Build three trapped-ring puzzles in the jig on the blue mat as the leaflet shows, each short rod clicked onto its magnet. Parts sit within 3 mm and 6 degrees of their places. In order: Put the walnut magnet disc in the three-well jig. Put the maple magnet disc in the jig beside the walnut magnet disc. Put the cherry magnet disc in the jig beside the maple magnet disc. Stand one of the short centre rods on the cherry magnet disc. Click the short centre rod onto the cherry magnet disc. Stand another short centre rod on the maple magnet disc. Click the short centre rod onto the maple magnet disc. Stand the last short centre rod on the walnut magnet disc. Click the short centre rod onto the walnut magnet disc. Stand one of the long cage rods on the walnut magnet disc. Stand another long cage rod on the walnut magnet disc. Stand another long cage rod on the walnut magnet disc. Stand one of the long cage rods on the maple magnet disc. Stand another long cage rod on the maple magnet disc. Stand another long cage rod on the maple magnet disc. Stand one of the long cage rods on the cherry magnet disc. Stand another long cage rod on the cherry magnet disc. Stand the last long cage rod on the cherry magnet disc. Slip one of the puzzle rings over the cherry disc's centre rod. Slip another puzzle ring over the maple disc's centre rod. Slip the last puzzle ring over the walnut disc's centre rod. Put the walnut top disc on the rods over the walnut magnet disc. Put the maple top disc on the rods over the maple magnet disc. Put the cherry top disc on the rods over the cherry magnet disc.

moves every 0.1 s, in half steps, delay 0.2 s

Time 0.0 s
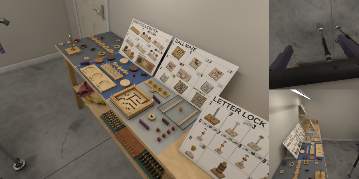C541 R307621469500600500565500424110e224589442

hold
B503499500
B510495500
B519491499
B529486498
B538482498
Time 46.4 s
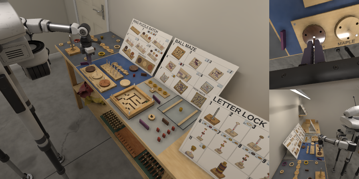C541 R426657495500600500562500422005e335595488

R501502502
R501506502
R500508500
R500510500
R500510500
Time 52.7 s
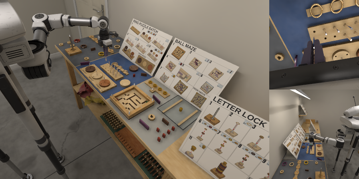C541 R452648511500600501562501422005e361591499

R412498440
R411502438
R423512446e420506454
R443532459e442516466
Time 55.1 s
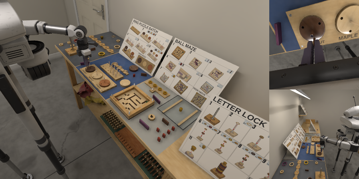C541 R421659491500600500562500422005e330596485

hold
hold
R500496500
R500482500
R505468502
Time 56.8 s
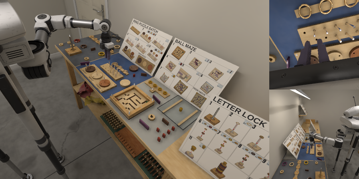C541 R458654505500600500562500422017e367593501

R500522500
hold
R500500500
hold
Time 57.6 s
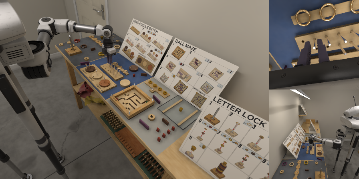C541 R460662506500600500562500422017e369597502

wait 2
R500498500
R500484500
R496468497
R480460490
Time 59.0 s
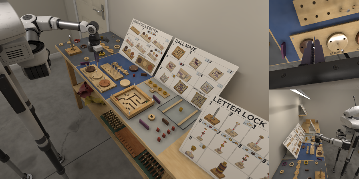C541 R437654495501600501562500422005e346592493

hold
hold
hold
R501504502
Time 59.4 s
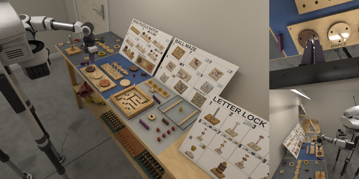C541 R432654492500600500562500422005e341592491

R501508502
R501510502
R500512500
R500512500
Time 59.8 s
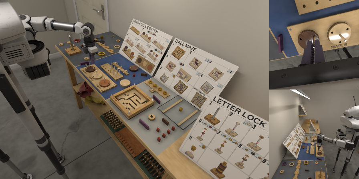C541 R432655493500600500562500422005e341592491

R500512500
R500512500
R500512500
R500510500
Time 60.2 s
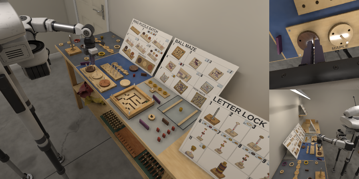C541 R432658493500600500562500422005e341594491

hold
hold
hold
hold
hold
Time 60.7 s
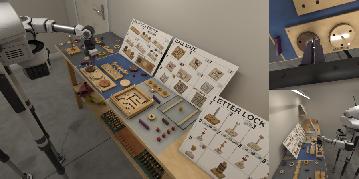C541 R432659493500600500562500422005e341594491

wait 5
R500502500500500500510
R500502500500500500509
hold
hold
hold
hold
R500492500
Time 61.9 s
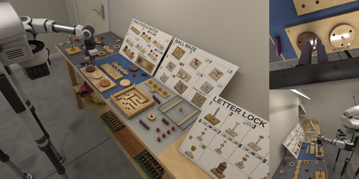C541 R432659493500600500562500422014e341594491

R500478500
R510466502500500500503
R530460508
R557466513
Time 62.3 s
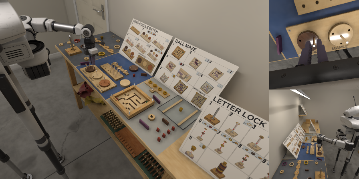C541 R432656493500600500562500422014e341593491

R586484519
R603498522
R609504524
R594516520
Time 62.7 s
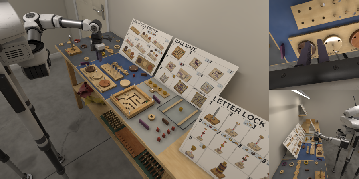C541 R447651496500600500562500422017e353590496

R564538514
R535552508
R515550504
R503536501
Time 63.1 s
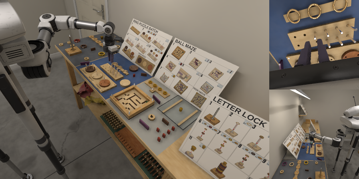C541 R464656499500600500562500422017e372592501

R499518498
hold
hold
hold
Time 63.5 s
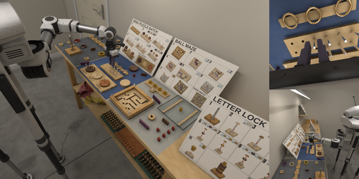C541 R465662499500600500562500422017e374596503

R500500500500498500483
hold
R500500500500500500500
hold
hold
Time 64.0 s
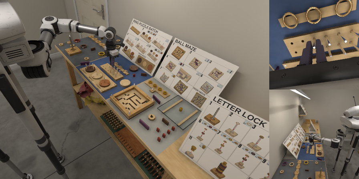C541 R465662499500600500563500422006e374596503

hold
R500492500
R500478500
R492464502
R475454503
R450458502
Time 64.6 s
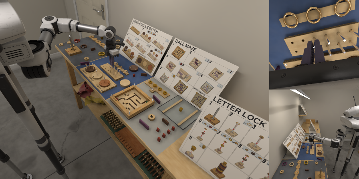C541 R465660499500600500563500422005e374595502

R422478504
R404494504
R396500505
R398500504
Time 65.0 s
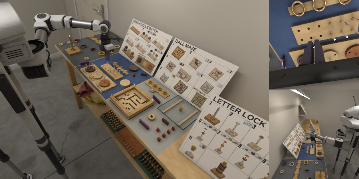C541 R455652500500600501563500422005e363591499

R406502503
R421504502
R445508502
R470510501
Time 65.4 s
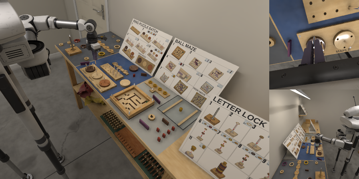C541 R433653501501600501563500422005e342592491

hold
hold
hold
R500500500
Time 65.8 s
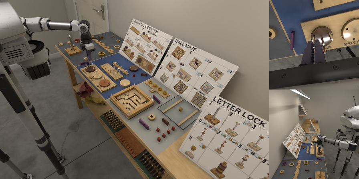C541 R425654501500600500563500422005e335594487

R500504500
R500508500
R500512500e502496499
R500512500e502496499
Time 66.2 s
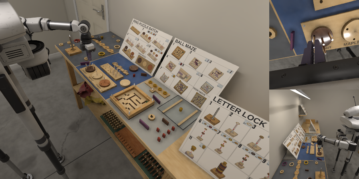C541 R425655501500600500563500422005e335594488

R500512500e498506501
R500512500e501506502
R500512500e501504502
R500512500
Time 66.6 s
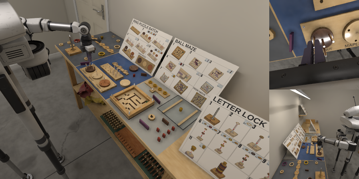C541 R425657501500600500563500422005e335594488

R500508500
hold
hold
R500502500500500500510
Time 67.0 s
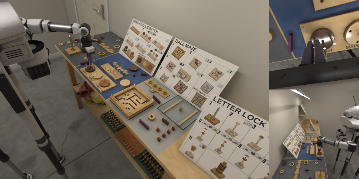C541 R425659501500600500563500422005e335595488

R500502500500500500509
hold
hold
R500496500
R500482500
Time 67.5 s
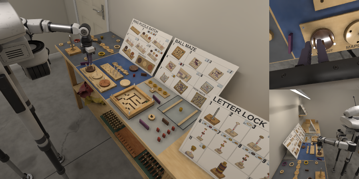C541 R425659501500600500563500422015e335595488

R504468498
R519460493
R540462487
R568478476500500500503
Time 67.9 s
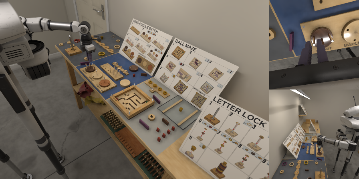C541 R426655501500600500563500422014e335593488

R587494469
R596500465
R599500466
R596504465
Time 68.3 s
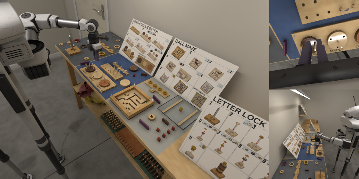C541 R441651495500600500563500422014e348590493

R589512469
R563530479
R534546488
R513550494
